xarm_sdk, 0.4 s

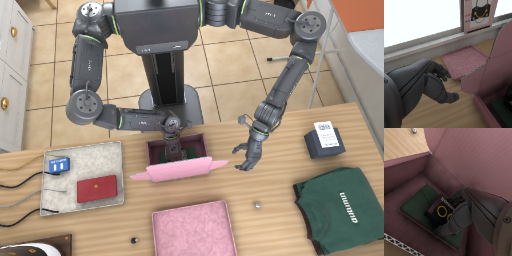R 487 -1 38, 0 0 -100, 100 0 0, 68, tips 13 -2 105, 18 79 106, 3 77 105, -11 78 102, -23 77 91. L 566 205 195, 1 -50 -87, -100 0 -1, 40, tips 13 -13 105, 17 -65 106, 3 -65 105, -11 -66 102, -23 -68 92. Base. Camera 745 -7 1035, -36 8 -93, 16 99 2
right.set_servo_cartesian([486.8, -0.6, 38.2, -179.7, -0.1, 90.2])
right.set_gripper_position(712)
right.move_thumb(12.7, -2.1, 104.5)
right.move_index(17.7, 78.6, 105.5)
right.move_middle(3.2, 77.5, 105.4)
right.move_ring(-10.8, 77.6, 102.1)
right.move_little(-23.2, 77.5, 90.8)
left.set_servo_cartesian([566.4, 205.2, 194.7, -179.4, -30.0, -90.3])
left.set_gripper_position(417)
left.move_thumb(12.9, -13.1, 104.9)
left.move_index(17.4, -65.4, 105.5)
left.move_middle(3.4, -65.1, 105.2)
left.move_ring(-10.5, -65.9, 101.9)
left.move_little(-23.1, -67.7, 91.9)
base.move(0.0, 0.0, 0.0)

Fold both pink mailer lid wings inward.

right.set_servo_cartesian([487.4, -0.2, 55.6, -179.7, -0.2, 90.3])
right.set_gripper_position(742)
right.move_thumb(12.7, -2.4, 104.5)
right.move_index(17.6, 80.7, 105.3)
right.move_middle(3.2, 79.6, 105.3)
right.move_ring(-10.7, 80.9, 102.1)
right.move_little(-23.6, 80.7, 88.8)
left.set_servo_cartesian([566.5, 205.3, 194.6, -179.4, -29.9, -90.3])
left.set_gripper_position(414)
left.move_thumb(12.8, -13.4, 104.8)
left.move_index(17.4, -65.1, 105.5)
left.move_middle(3.4, -64.5, 105.3)
left.move_ring(-10.5, -65.7, 101.8)
left.move_little(-23.1, -67.7, 91.3)
base.move(-0.1, 0.1, 0.0)
